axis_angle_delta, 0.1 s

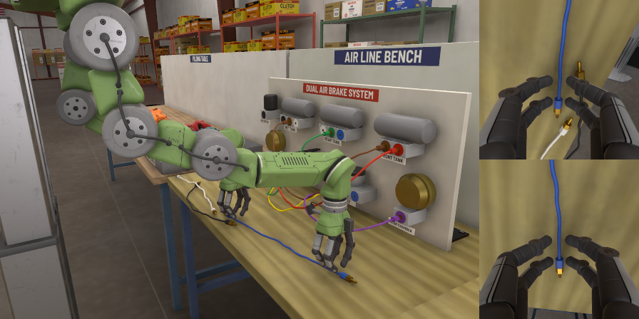R 551 -284 831, 0 -1 -100, 98 20 0, 18, tips 19 -17 146, 18 17 147, -18 18 146, -18 -17 146. L 466 127 830, -1 1 -100, -97 -25 1, 18, tips 19 17 147, 18 -17 146, -18 -17 147, -18 17 146. Base. Camera -11 -926 1360, 42 86 -28, 89 -44 -4

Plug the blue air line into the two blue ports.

right position: -0.1 0.2 -1.6; rotation: -0.29 -0.96 0.02 0.5; gripper: 1.8; thumb: 0.0 0.0 0.0; index: 0.0 0.1 -0.1; middle: 0.0 0.0 0.0; ring: 0.0 0.0 0.0
left position: 0.0 -0.2 -1.6; rotation: 0.35 -0.75 0.57 0.6; gripper: 1.8; thumb: 0.0 0.0 0.0; index: 0.0 -0.1 0.0; middle: 0.0 0.0 0.0; ring: 0.0 0.0 0.0
base: 0.0 0.0 0.0
